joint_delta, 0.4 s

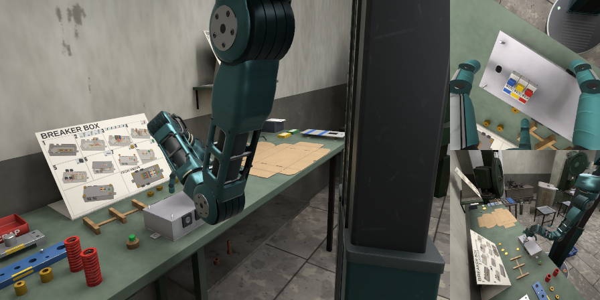R joints 34 14 113 -51 -104 -126, 326 -299 79, -6 -18 -98, 36 91 -19, 148, tips 0 -89 150, 77 45 150, -77 45 150. Torso joints 712. Base. Camera -31 483 433, 31 -91 -27, -95 -31 -6

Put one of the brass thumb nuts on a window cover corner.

R499532539483455442500t500500500i500500500m500501499 B500500500
